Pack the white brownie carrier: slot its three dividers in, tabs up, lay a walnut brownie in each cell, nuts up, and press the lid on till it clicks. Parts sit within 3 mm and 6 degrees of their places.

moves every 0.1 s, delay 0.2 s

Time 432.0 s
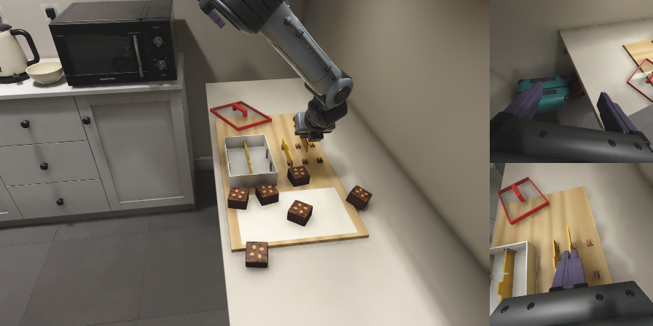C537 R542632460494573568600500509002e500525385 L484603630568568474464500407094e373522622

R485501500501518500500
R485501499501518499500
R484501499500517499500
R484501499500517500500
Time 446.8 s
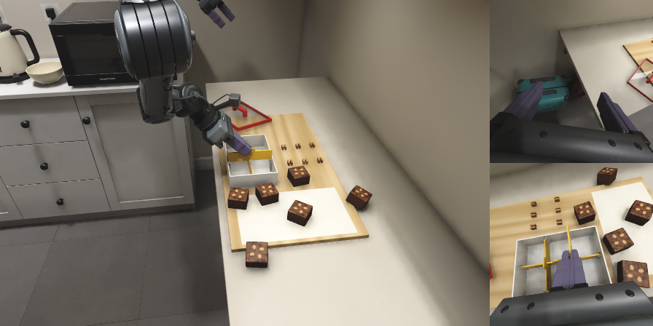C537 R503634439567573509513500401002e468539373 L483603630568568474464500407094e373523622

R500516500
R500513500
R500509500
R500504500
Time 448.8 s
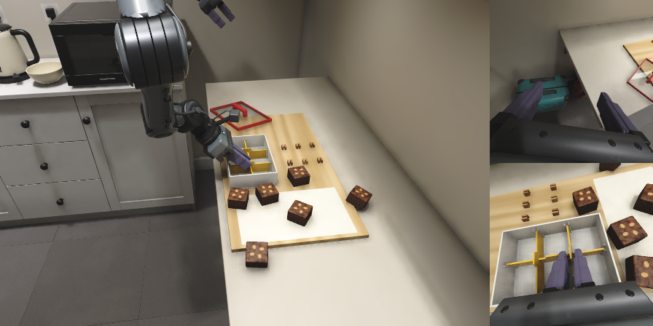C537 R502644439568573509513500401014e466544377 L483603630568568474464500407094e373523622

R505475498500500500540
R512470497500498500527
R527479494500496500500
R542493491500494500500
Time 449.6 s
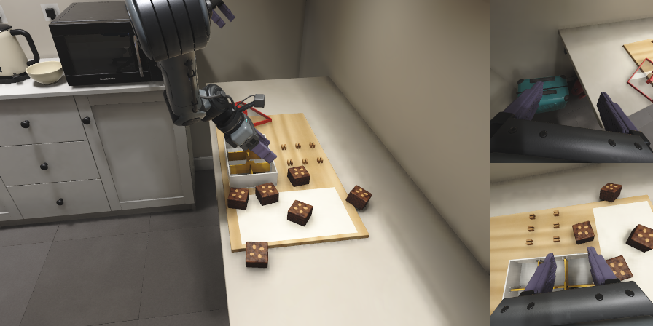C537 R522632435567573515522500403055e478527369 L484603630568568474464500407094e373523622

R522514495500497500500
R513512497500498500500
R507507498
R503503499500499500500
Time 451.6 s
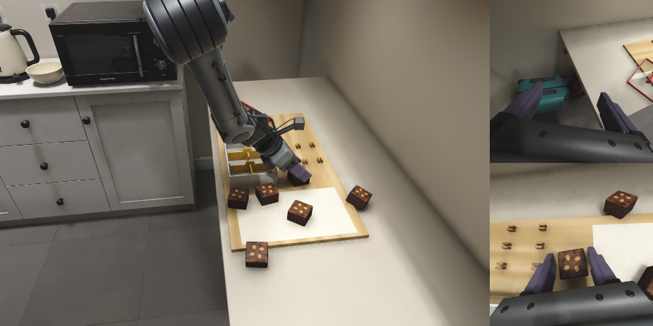C537 R539645432564574520530500404053e481532374 L483603630568568474464500407094e373523622

hold
hold
R499494500
R499487500
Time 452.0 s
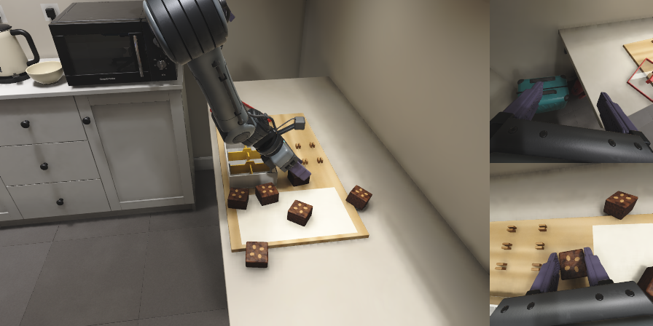C537 R539645432564574520530500404044e481532374 L483603630568568474464500407094e373523622

R501477500
R499470501
R488472508500503499500
R475478516500505499500
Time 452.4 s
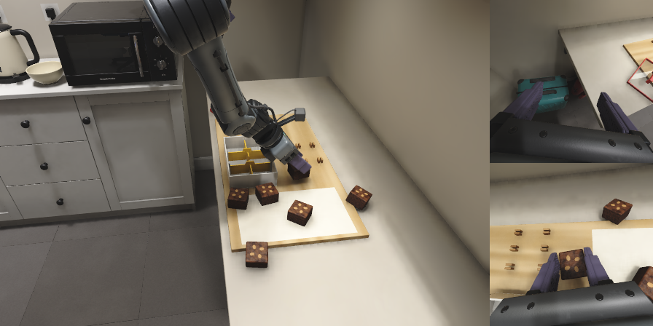C537 R539637432564574520530500404043e481528371 L483603630568568474464500407094e373523622

R463490523500507500500e495512504
R460500525500508500500
R464504525501507500500
R469505520500506500500
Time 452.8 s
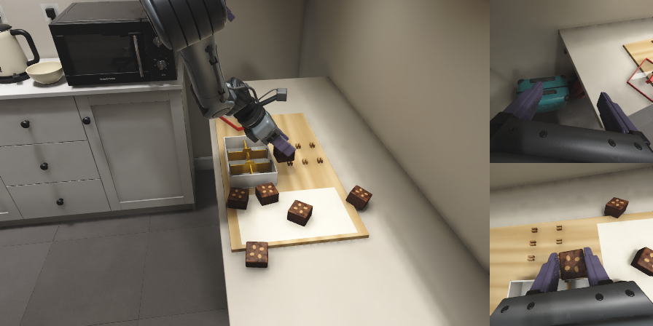C537 R525630441566574513520500402043e479530371 L483603630568568474464500407094e373523622

R478503513500504500500
R485502509500503500500
R493500504
hold
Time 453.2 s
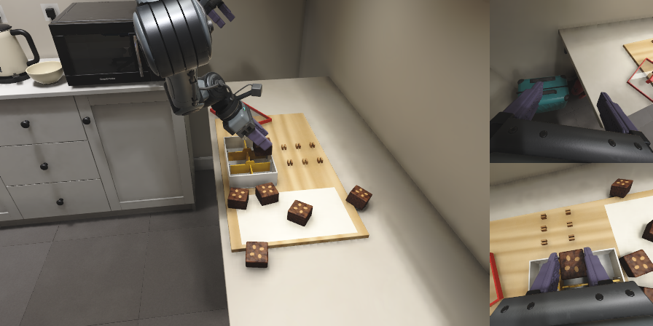C537 R515631448567574509514500401043e475538375 L483603630568568474464500407094e373523622

hold
hold
hold
R500505500
R500511500
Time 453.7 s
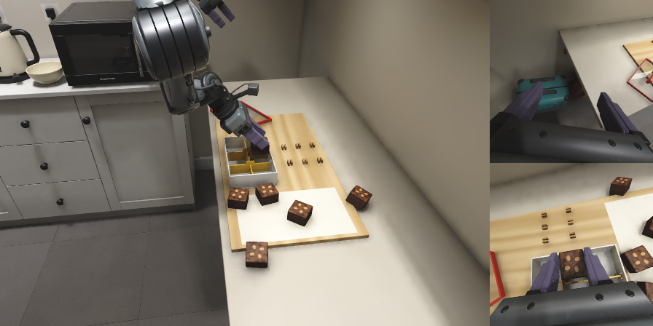C537 R513631449567574509513500401043e474541377 L483603630568568474464500407094e373523622

R500513501
R500513500
R500514500
R500513500
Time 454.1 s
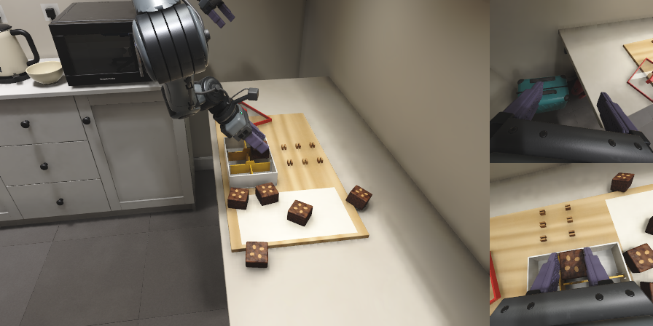C537 R513636449567574509513500401043e473543378 L483603630568568474464500407094e373523622

R500510500
R500507500500500500509
hold
R500501500
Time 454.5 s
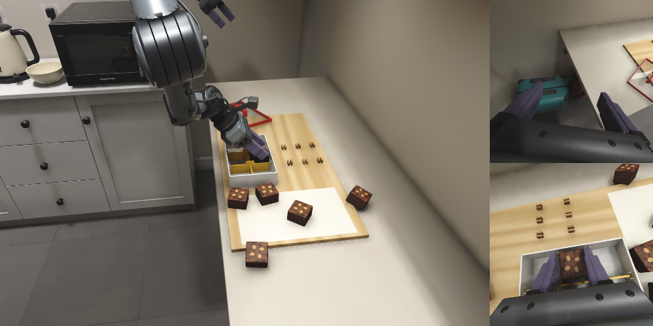C537 R513641449567574509513500401043e472545380 L483603630568568474464500407094e373523622

hold
hold
hold
hold
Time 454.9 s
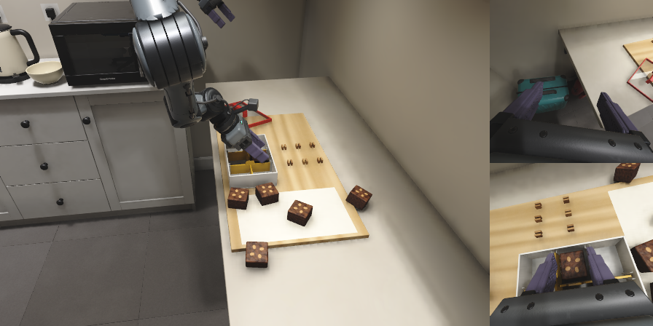C537 R514642449567574509513500401052e472545380 L483603630568568474464500407094e373523622

hold
R500491500
R499482499500501500503
R496477492500502500500
R492478483500503500500
R487488470500506500500
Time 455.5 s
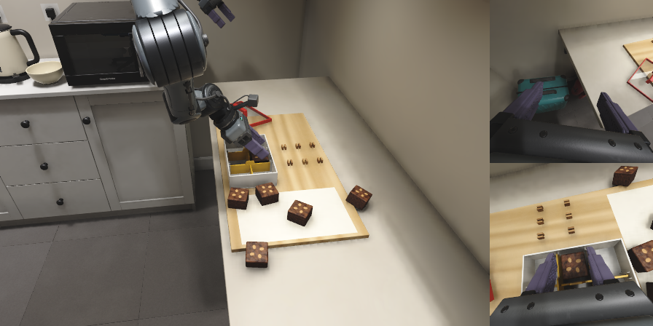C537 R513638448567574508512500401052e473544379 L483603630568568474464500407094e373523622

R483497461500508500500
R480501457500509501500
R480502456500509501500
R481503458500509501500
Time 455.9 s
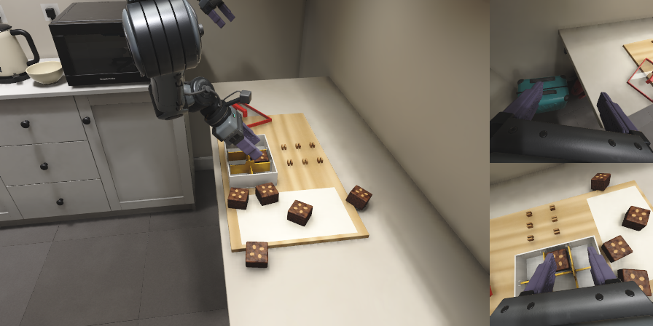C537 R508632436567574503504500400055e471537372 L483603630568568474464500407094e373523622

R483505462500508501500
R486509469500506500500
R489513477500505500500
R493513485
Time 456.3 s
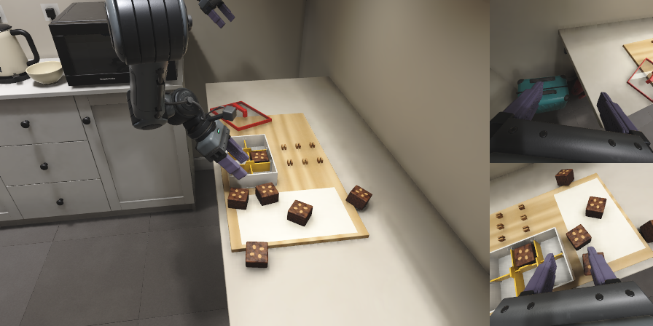C537 R499633418566575494490501400055e468531367 L483603630568568474464500407094e373523622

R496510490499502500500
R498506495
hold
hold
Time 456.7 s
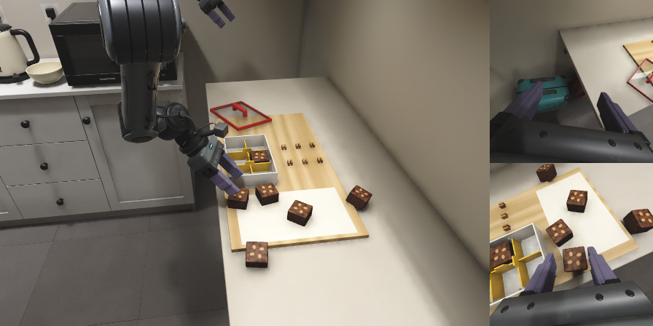C537 R496638410565575490485500401055e466532367 L483603630568568474464500407094e373523622

hold
hold
R503504500
R505509499
R507510499
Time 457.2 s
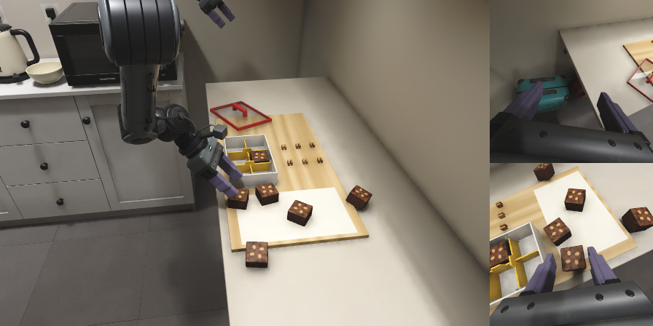C537 R495639410565575490485500401055e466532367 L483603630568568474464500407094e373523622

R506510499500501501500
R505509499
R503506499
R501503500
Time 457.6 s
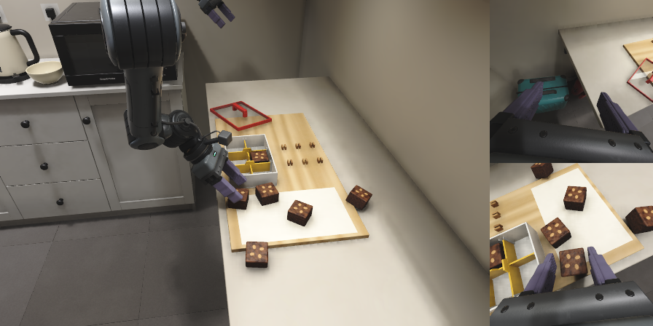C537 R498644409565575489484500401055e466534368 L483603630568568474464500407094e373523622

hold
hold
R500500500500500500487
hold
hold
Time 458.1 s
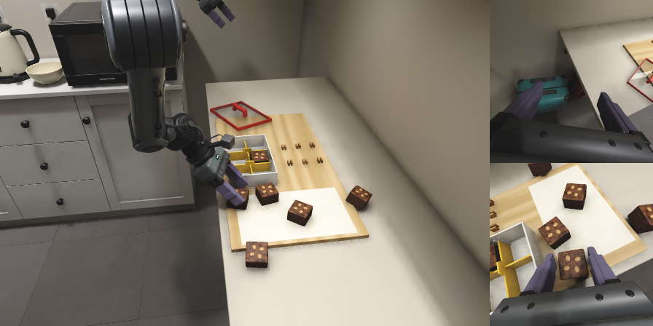C537 R499645409565576489484500401055e466534369 L483603630568568474464500407094e373523622

hold
hold
hold
hold
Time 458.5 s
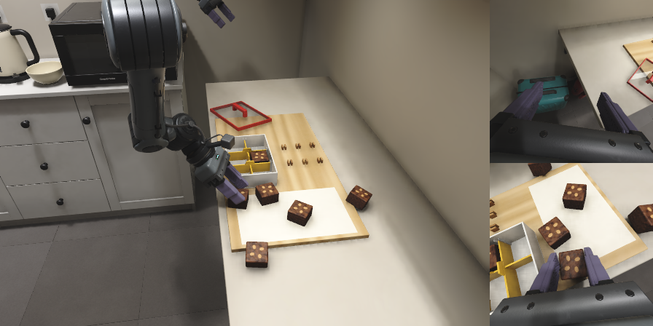C537 R499645409565576489484500401044e466534369 L483603630568568474464500407094e373523622

hold
R500495500
R500488500
R500480500
R500474501
R500471510500498500500
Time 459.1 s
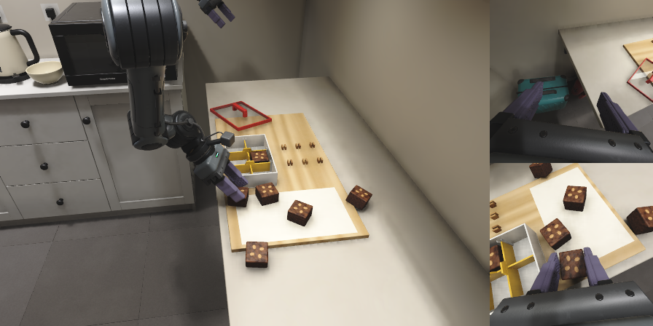C537 R499642409564576489484500401043e467533368 L483603630568568474464500407094e373523622

R500473521500495499500
R499485535500492499500e502509506
R498498547500490500500
R499503551500489500500
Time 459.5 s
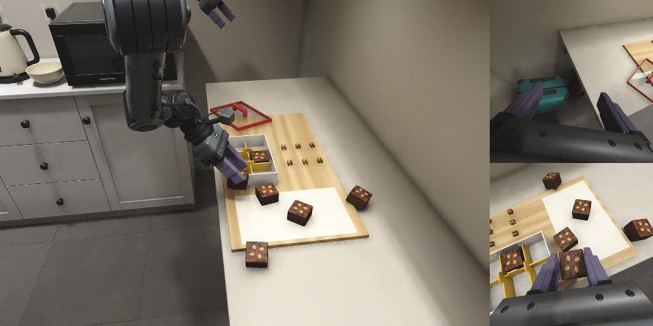C537 R499630416565575493489500401043e469530366 L483603630568568474464500407094e373523622

R499504547501490500500
R499503539501491500500
R499502532500493500500
R499502524500495500500
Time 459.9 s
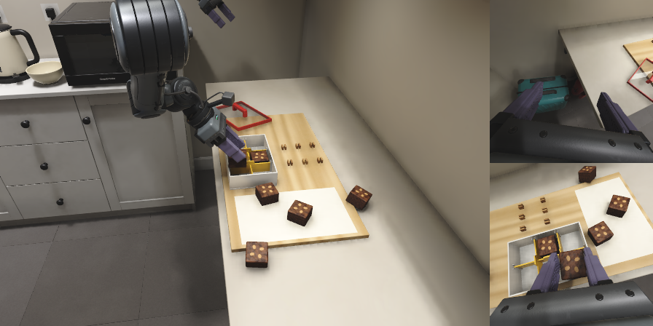C537 R498631437565576503505500400043e467540373 L483603630568568474464500407094e373522622

R499501517500496500500
R500500508
hold
hold
